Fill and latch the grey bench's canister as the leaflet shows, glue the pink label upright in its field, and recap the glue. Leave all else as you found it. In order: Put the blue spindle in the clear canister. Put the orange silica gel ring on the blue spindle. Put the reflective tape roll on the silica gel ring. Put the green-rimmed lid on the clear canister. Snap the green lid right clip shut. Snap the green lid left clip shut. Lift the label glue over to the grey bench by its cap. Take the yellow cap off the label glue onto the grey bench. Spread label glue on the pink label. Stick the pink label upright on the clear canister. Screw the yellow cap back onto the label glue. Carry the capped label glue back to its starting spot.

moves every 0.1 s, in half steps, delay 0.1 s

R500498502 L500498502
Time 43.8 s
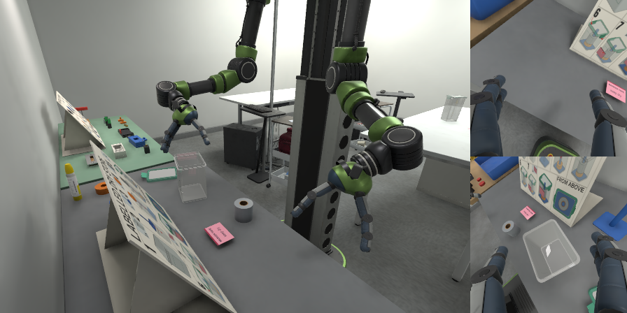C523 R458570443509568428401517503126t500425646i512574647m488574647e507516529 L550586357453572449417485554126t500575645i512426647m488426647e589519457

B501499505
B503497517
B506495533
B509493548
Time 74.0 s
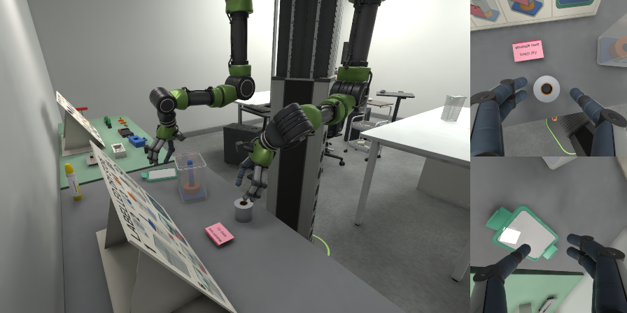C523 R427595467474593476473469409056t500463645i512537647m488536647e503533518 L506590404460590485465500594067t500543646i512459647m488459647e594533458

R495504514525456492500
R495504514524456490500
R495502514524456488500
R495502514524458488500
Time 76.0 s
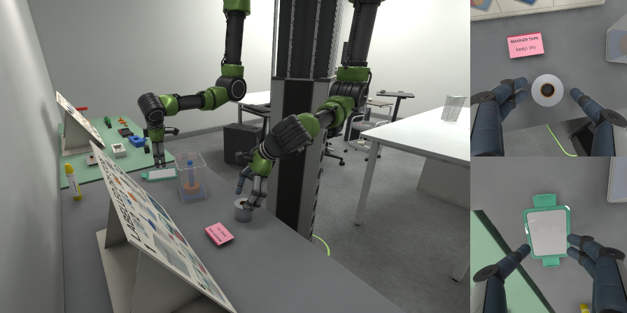C523 R425597472500600500528500404056t500463645i512537647m488536647e495533511 L506598403461591485466500594067t500543646i512459647m488459647e593533457

L502524501
hold
hold
hold
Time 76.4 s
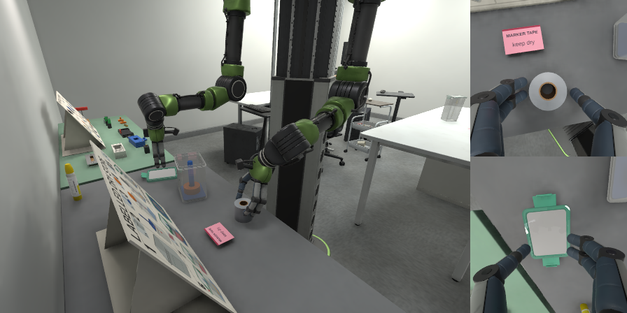C523 R425597472500600500528500404056t500463645i512537647m488536647e495533511 L506602403461591485466500594067t500543646i512459647m488459647e593533456

hold
Lt500495500i500505500m500505500
hold
Lt500495500i500505500m500505500
Lt500495500i500505500m500505500
Lt500495500i500505500m500505500
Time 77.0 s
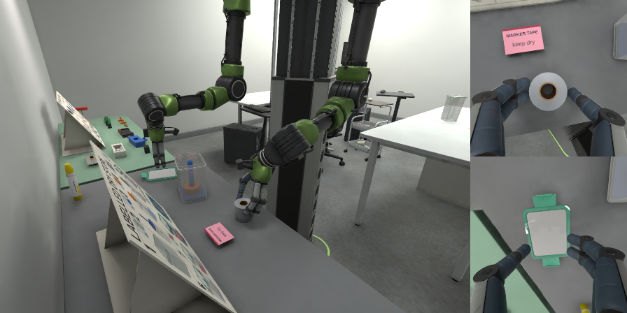C523 R425597472500600500528500404056t500463645i512537647m488536647e495533511 L506602403461591485465500594057t500538646i512463647m488463647e593533456

Lt500495500i500505500m500505500
Lt500495500i500505500m500505500
L502500501t500498500i500502500m500502500
Lt500494499i500504499m500504499
Lt500491498i500507499m500507499
L502488501t500489497i500508498m500508498
L502470501i500509498m500509498
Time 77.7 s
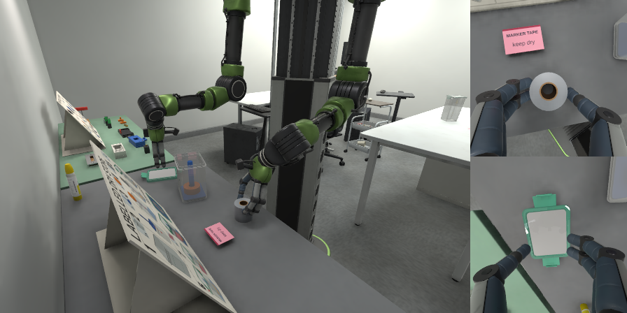C523 R425597472500600500528500404056t500463645i512537647m488536647e495533511 L507602403461591485466500594049t500533645i512467647m488467647e593533456

L495444505t500490498
L486424512500500502500
L471408522499498502500
L456402536499498504500
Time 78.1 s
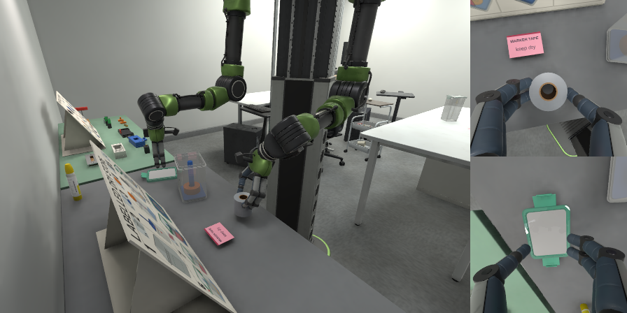C523 R425597472500600500528500404056t500463645i512537647m488536647e495533511 L506596404461591485465500594048t500533645i512467647m488468647e594533457

L440398546499498504500
L431398555500500506500
L424400557500500506500
L423404561500500506500
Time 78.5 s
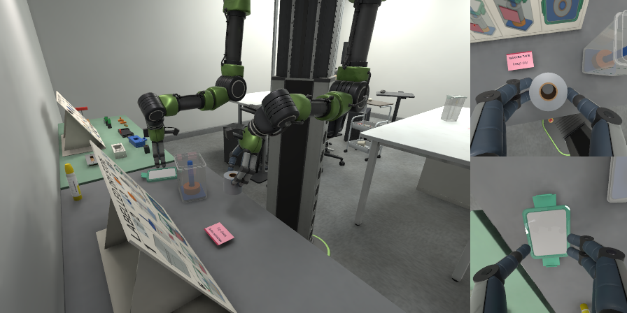C523 R425597472500600500528500404056t500463645i512537647m488536647e495533511 L497580410459590484464500593048t500533645i512468647m488468647e593533457

L417412564
L414424569501500504500
L408444575
L402466578502502500500
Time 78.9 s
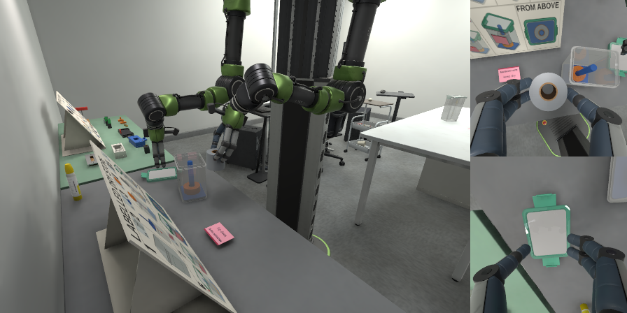C523 R425597472500600500528500404056t500463645i512537647m488536647e495533511 L484566420457589484464500593048t500533645i512468647m488468647e588533455

L405488580501502498500
L413506574503502495500
L429516561503502495500
L450518546501502496500
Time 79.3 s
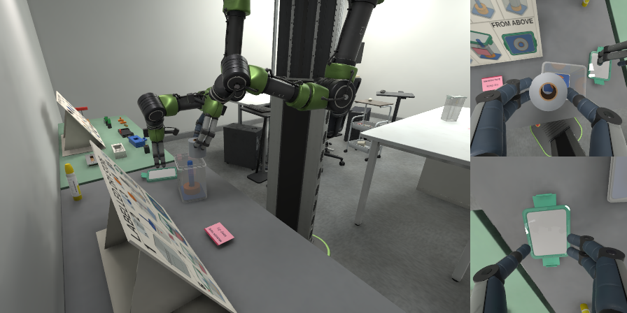C523 R425597472500600500528500404056t500463645i512537647m488536647e495533511 L467563433459590485465500594048t500533645i512468647m488468647e576531453

L469512531
L486506516500502498500
L496502507
hold
